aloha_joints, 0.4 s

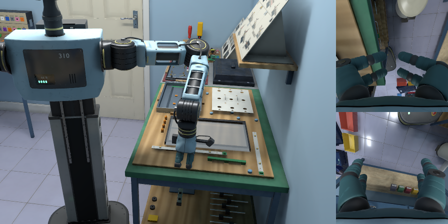R joints 82 77 -98 125 -101 78 139, 373 -290 114, 0 0 -100, 0 100 0, 112, tips 19 -66 131, 19 66 131, -19 66 131, -19 -66 131. L joints 90 101 -110 120 -100 72 2, 326 434 95, 0 0 -100, 94 -33 0, 19, tips 19 18 109, 19 -17 109, -19 -17 109, -19 18 109. Torso joints 733. Base. Camera 1183 254 777, -87 12 -47, 12 99 2
[1.567, 1.764, -1.919, 2.097, -1.752, 1.263, 0.027, 0.17, 0.019, 0.018, 0.109, 0.019, -0.017, 0.109, -0.019, -0.017, 0.109, -0.019, 0.018, 0.109, 1.426, 1.343, -1.713, 2.182, -1.762, 1.359, 2.432, 1.00, 0.019, -0.066, 0.131, 0.019, 0.066, 0.131, -0.019, 0.066, 0.131, -0.019, -0.066, 0.131, 0.733, 0.000, 0.000, 0.000]

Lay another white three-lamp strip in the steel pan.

[1.602, 1.922, -1.960, 1.787, -1.669, 1.218, 0.199, 0.17, 0.019, 0.018, 0.109, 0.019, -0.017, 0.109, -0.019, -0.017, 0.109, -0.019, 0.018, 0.109, 1.428, 1.343, -1.712, 2.181, -1.761, 1.362, 2.432, 1.00, 0.019, -0.066, 0.131, 0.019, 0.066, 0.131, -0.019, 0.066, 0.131, -0.019, -0.066, 0.131, 0.732, 0.000, 0.000, 0.000]
